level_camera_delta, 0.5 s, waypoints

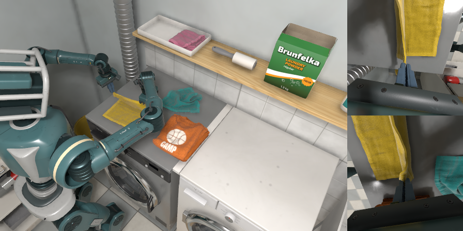R -115 1048 985, 0 100 0, 47 0 88, 4. L -331 1033 1105, 8 99 6, -71 10 -70, 2. Base. Camera 1998, 1 75 66, 100 -1 0

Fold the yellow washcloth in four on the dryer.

R486527474500491500501 L482534468508511490501 B500500500
